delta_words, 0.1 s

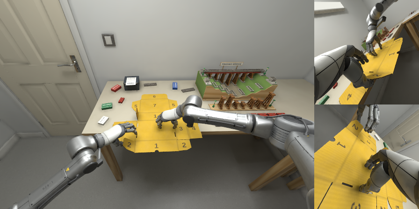R 58 611 497, 0 99 16, -99 -3 15, 64, tips 12 9 134, 24 88 135, 6 89 135, -11 90 131. L -144 581 399, 38 85 37, -62 53 -58, 61, tips 12 -13 134, 25 -89 135, 6 -92 135, -11 -90 132. Base. Camera 1480, 0 66 75, 100 0 0

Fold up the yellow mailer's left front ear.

R right 1 down 8 tipright 1 close 4t501505500i501502500m500500500r500500500 L right 16 up 16 near 1 tipnear 1 cw 4 close 41t502468494i499516499m500509499r500501500 B500500500
